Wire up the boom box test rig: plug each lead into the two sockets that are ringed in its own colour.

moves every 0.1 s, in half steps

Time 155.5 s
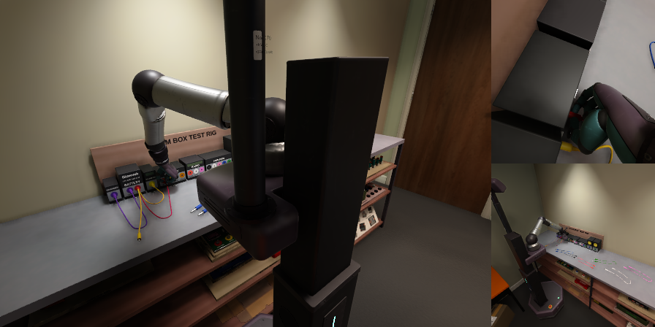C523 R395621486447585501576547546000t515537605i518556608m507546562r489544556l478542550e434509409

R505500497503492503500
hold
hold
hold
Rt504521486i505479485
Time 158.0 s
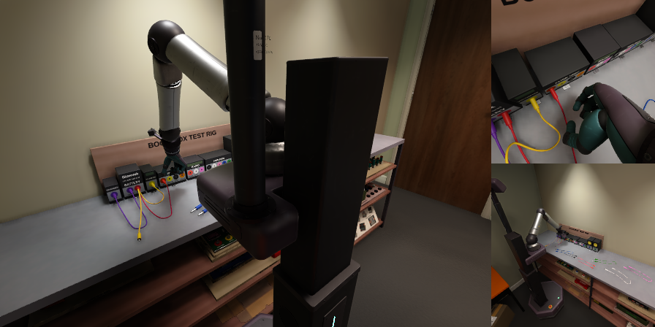C523 R408606471462589475524536590011t517529607i518565608m507543574r490540566l479539559e449480412

R494482414515410500500
R491484411514410502500
R489488410514410504500
R489492410513410506500
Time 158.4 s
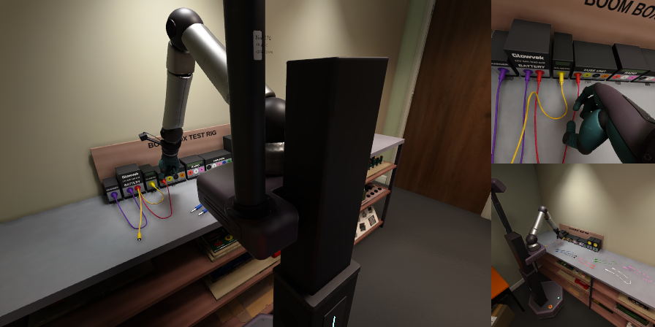C523 R406604456477591466475528593011t517529607i518565608m507543574r490540566l479539559e460473419

R489496412512410508500
R489500412512410509500
R489504412509410511500
R489508412507410512500
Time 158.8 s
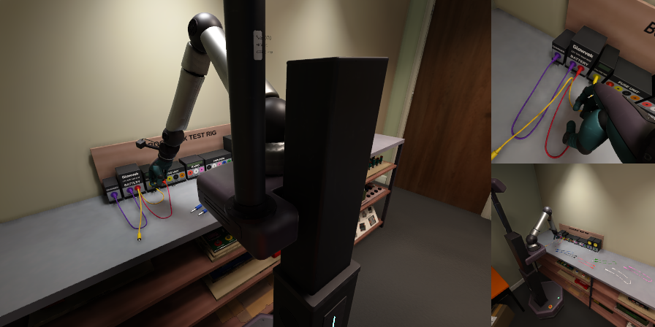C523 R405604441492593465430520568011t517529607i518565608m507543574r490540566l479539559e471473431

R489512412505410514500
R489516412504410516500
R486520413502410515500
R488524414500410515500
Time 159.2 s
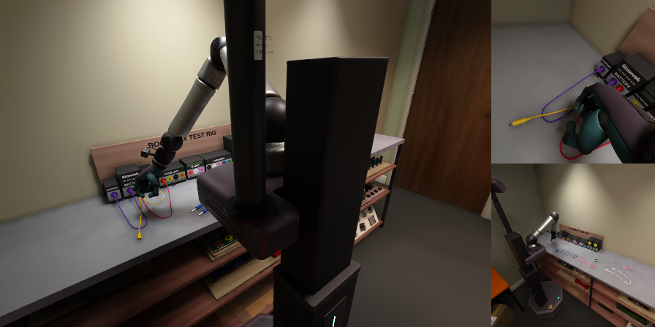C523 R402607426503594466403512523011t517529607i518565608m507543574r490540566l479539559e483485447

R488526414498410516500
R488528414496412515500
R489540418496416515500
R491554427494426513500
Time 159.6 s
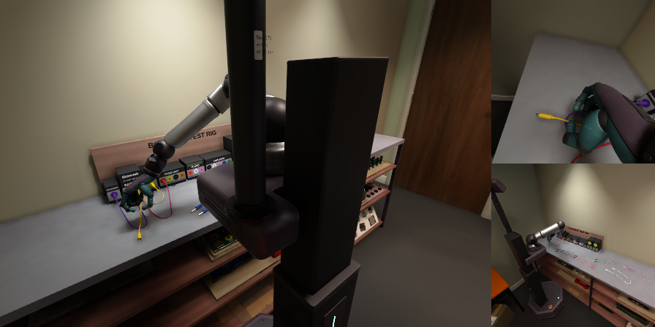C523 R400612412512594469404503473011t517529607i518565608m507543574r490540566l479539559e490511459

R495562449495450509500
R499556473497474503500
R503536490
R502518499500498500500
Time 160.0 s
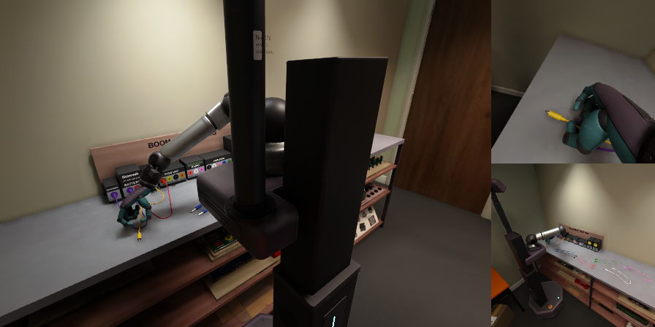C523 R400621407515594469410501457011t517529607i518565608m507543574r490540566l479539559e488527460

hold
hold
R502498499
hold
R507504489
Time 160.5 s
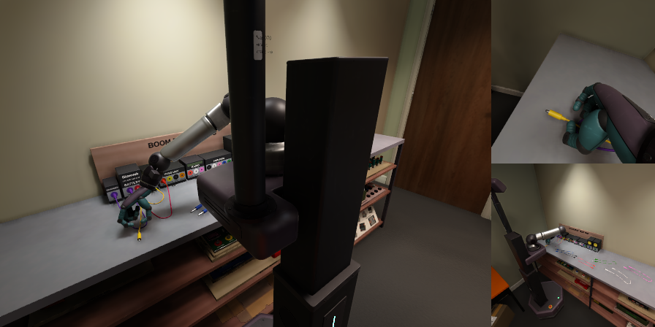C523 R400622407515594469410500457011t517529607i518565608m507543574r490540566l479539559e488528460

R514512473
R517524461500502500500
R517532461
R514536473
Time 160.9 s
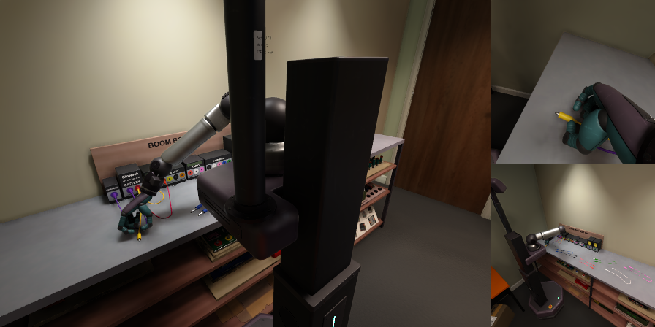C523 R402626402515594469409500458011t517529607i518565608m507543574r490540566l479539559e486528460

R508534486
R505528495
hold
hold
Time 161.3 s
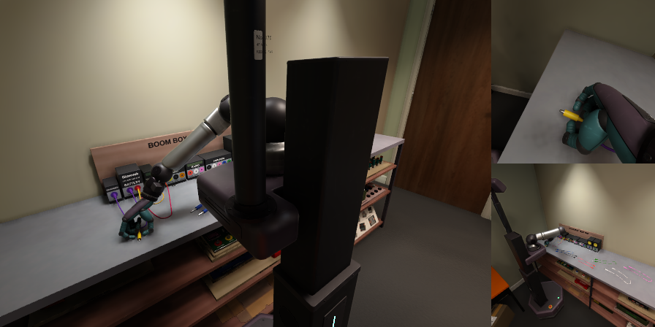C523 R403629401515594469409500458010t518529606i518565608m507543574r490540566l479539559e485531459

Rt500501500
hold
hold
Rt500505500i500495500
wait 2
Ri500496501
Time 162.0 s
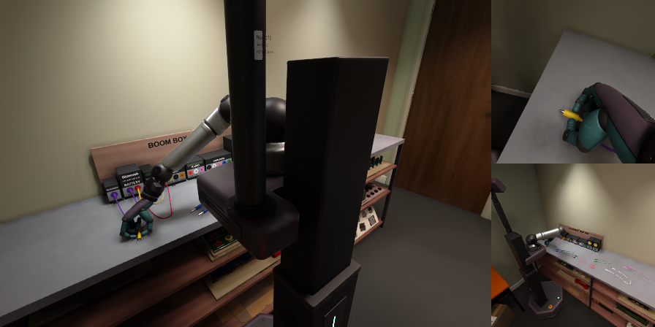C523 R402630401514594469409500458004t518533606i518561607m507543574r490540566l479539559e485531459

Ri500496501
Rt499498501i500496501
Rt499496500i500498500
Rt499501499i500499499r500500499
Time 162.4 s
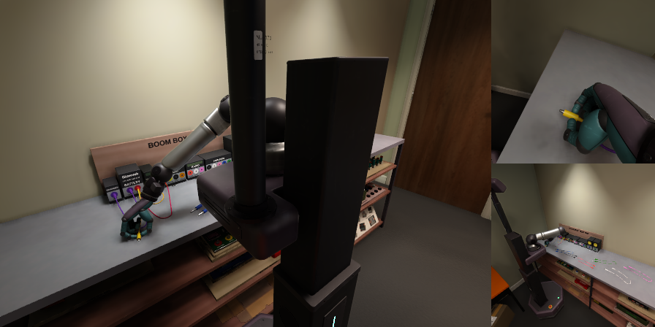C523 R402630401514594469409500458003t518532606i518558608m507543574r490540566l479539559e485531459

Rt500504498i501497498m500500497r500500497l500500498
Rt500507498i501495498
Rm500500497r500500497l501500497
Rm500500497r500500497
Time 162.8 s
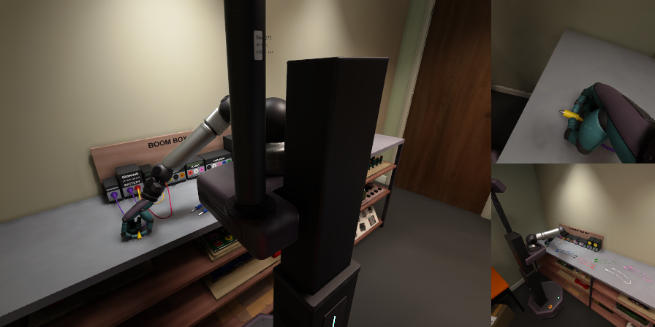C523 R402630401514594469409500458001t518535605i519557607m507543571r490540563l479539557e485531459

Rm500500497l501501498
Rm500500497r500500497l500500498
hold
Ri500495498m500500497r500501497l500500498
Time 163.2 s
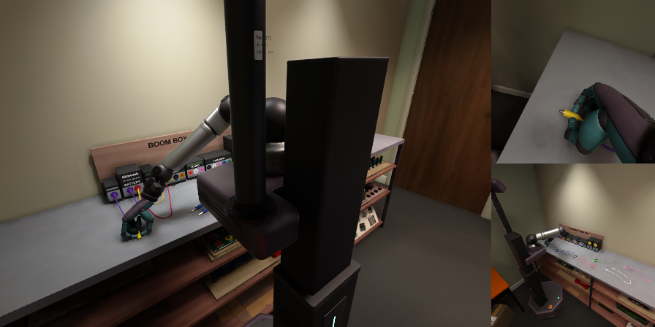C523 R403630401514594469409500458000t518535605i519557607m507544568r490540560l479540554e485531459

Rt500508497i501492497m500500497l500501498
R502492499t502516491i503484491m500501498
R502480499t504525483i506477483m500501499r500501499l500501499
R502458501500504500500t504527481i506476481m500501499r500501499l500501499
